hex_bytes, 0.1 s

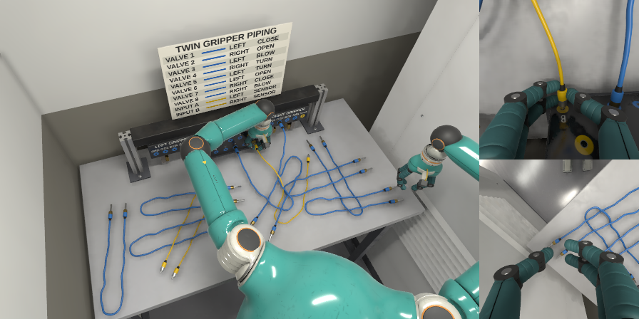R 565 920 556, 2 100 -1, -93 3 36, 15, tips 0 -17 146, 12 15 146, -12 15 146. L 95 1082 830, -3 100 9, -97 -1 -23, 7, tips 0 17 145, 12 -6 146, -12 -7 146. Base. Camera 1128, 2 82 58, 100 -2 0

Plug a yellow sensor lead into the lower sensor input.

800800800800800800E168008008008008008008008008007EE7FE7F9800800800FFF800800800800800800800800800800800800
